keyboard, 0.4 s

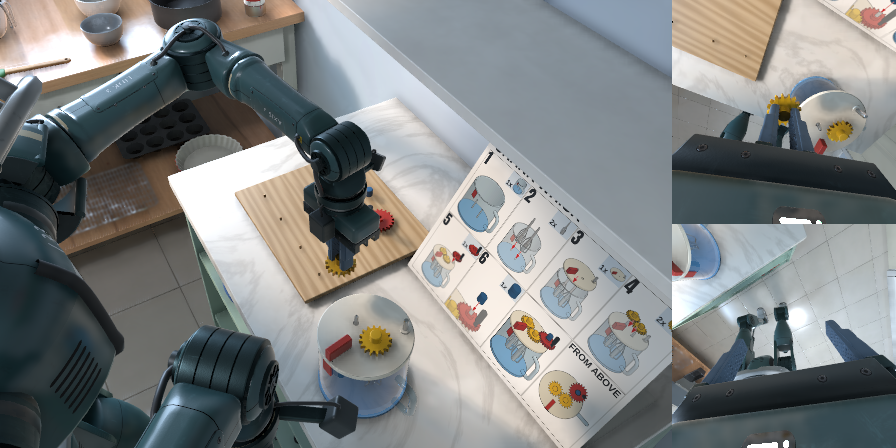R -79 604 215, 0 100 0, 25 0 -97, 110. L 9 696 572, 1 100 1, 65 0 -76, 15. Base. Camera 1746, 0 74 68, 100 0 0

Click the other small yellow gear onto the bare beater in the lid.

L> d20 r9 s72 x15
